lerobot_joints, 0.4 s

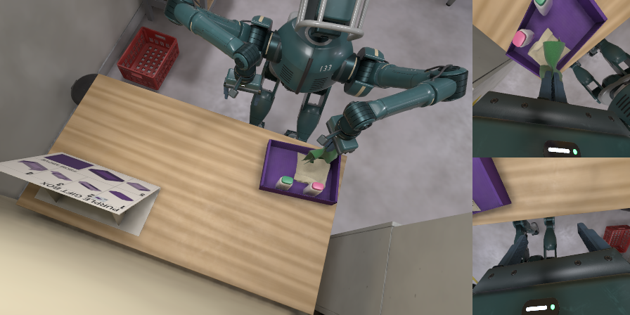R joints 147 53 -111 124 -51 92 61, 310 -193 1014, 5 1 -100, 9 -100 -1, 99. L joints 147 30 -122 97 -44 88 -7, 409 143 1047, 1 0 -100, -85 -52 -1, 3. Torso joints 248. Base. Camera 853 -87 1883, -34 -6 -94, -31 95 5
{"right_j1.pos": 147.0, "right_j2.pos": 52.5, "right_j3.pos": -111.3, "right_j4.pos": 124.3, "right_j5.pos": -50.9, "right_j6.pos": 91.8, "right_j7.pos": 61.1, "right_grip.pos": 90, "left_j1.pos": 146.6, "left_j2.pos": 30.4, "left_j3.pos": -122.0, "left_j4.pos": 97.1, "left_j5.pos": -44.3, "left_j6.pos": 88.2, "left_j7.pos": -6.5, "left_grip.pos": 3, "t1.pos": 248.4, "forward.pos": 0.0, "left.pos": 0.0, "turn_left.pos": 0.0}

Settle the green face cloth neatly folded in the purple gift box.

{"right_j1.pos": 147.0, "right_j2.pos": 52.6, "right_j3.pos": -111.4, "right_j4.pos": 124.5, "right_j5.pos": -51.0, "right_j6.pos": 91.6, "right_j7.pos": 61.1, "right_grip.pos": 90, "left_j1.pos": 146.5, "left_j2.pos": 30.8, "left_j3.pos": -122.4, "left_j4.pos": 97.2, "left_j5.pos": -44.4, "left_j6.pos": 88.2, "left_j7.pos": 10.7, "left_grip.pos": 0, "t1.pos": 249.3, "forward.pos": 0.0, "left.pos": 0.0, "turn_left.pos": 0.0}
